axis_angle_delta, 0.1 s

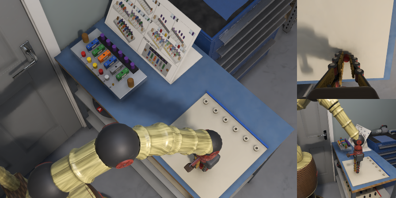R 569 -154 35, 0 0 -100, 10 -100 0, 16. Camera 185 -400 1658, 22 33 -92, 80 -60 -3

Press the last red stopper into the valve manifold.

position: 0.0 0.0 0.0; rotation: -0.14 -0.99 0.00 0.1; gripper: 0.0
